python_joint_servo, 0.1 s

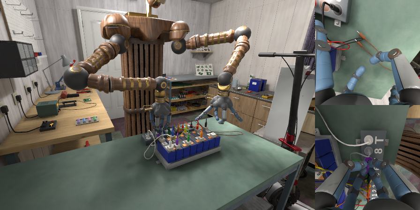R joints 47 71 -114 130 60 -86 -46, 443 -108 78, 0 0 -100, -71 71 0, 6, tips 0 -14 179, 15 0 179, 1 11 178, -11 2 178. L joints 48 103 -128 119 82 -51 42, 551 269 98, 0 0 -100, -89 46 0, 25, tips 0 22 163, 143 0 160, 0 -22 163, -143 0 160. Torso joints 438. Base. Camera 1189 -501 529, -84 42 -33, 45 90 1
right.servo_j([0.816, 1.236, -1.981, 2.277, 1.044, -1.494, -0.807])
right.gripper.move(0.006)
right.move_thumb(0.000, -0.014, 0.179)
right.move_index(0.015, 0.000, 0.179)
right.move_middle(0.001, 0.011, 0.178)
right.move_ring(-0.011, 0.002, 0.178)
left.servo_j([0.843, 1.794, -2.239, 2.084, 1.432, -0.883, 0.736])
left.gripper.move(0.025)
left.move_thumb(0.000, 0.022, 0.163)
left.move_index(0.143, 0.000, 0.160)
left.move_middle(0.000, -0.022, 0.163)
left.move_ring(-0.143, 0.000, 0.160)
torso.move(0.438)
base.move(0.000, 0.000, 0.000)

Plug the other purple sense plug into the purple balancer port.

right.servo_j([0.816, 1.232, -1.989, 2.272, 1.037, -1.490, -0.808])
right.gripper.move(0.000)
right.move_thumb(0.000, 0.005, 0.167)
right.move_index(-0.014, 0.000, 0.160)
right.move_middle(0.000, -0.015, 0.160)
right.move_ring(0.016, 0.000, 0.160)
left.servo_j([0.843, 1.795, -2.238, 2.084, 1.434, -0.883, 0.735])
left.move_thumb(0.000, 0.022, 0.162)
left.move_index(0.147, 0.000, 0.156)
left.move_ring(-0.147, 0.000, 0.156)
